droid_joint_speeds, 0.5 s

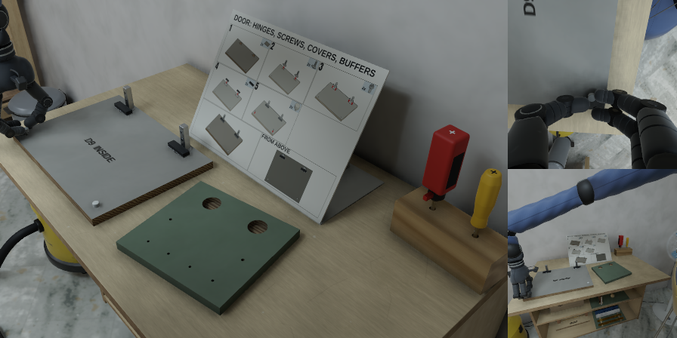R joints 83 -8 -112 71 -68 0 20, 725 263 31, 0 0 -100, -87 49 0, 4, tips 0 -16 159, 15 12 161, -15 9 159. Torso joints 874. Base. Camera -70 -589 662, 76 28 -59, 33 -94 -1

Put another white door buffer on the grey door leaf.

[-0.01, 0.00, -0.01, -0.01, 0.01, 0.00, -0.01, 1.00, 0.000, 0.000, 0.000, 0.000, 0.000, 0.000, 0.000, 0.000, 0.000, 0.000, 0.000, 0.000, 0.000]
